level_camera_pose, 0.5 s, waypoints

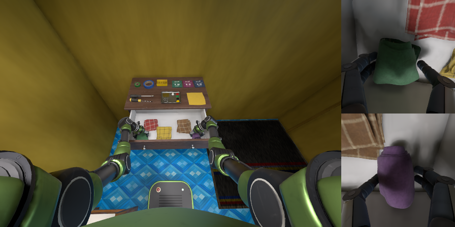R 234 961 443, 0 100 0, 99 -1 13, 69, tips 0 -44 146, 12 42 147, -12 42 147. L -260 960 435, 0 100 0, 99 0 13, 84, tips 0 51 146, 12 -50 147, -12 -50 147. Base. Head 0 54. Camera 984, 0 81 58, 100 0 0
R559740361500600500599499513069t500500500i500500500m500500500 L435740359500600500599500513084t500500500i500500500m500500500 B500500500 E500500

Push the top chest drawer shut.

R558740361500600500599499513068t500501500 L436740359501600500599499513084t500501500m500499499
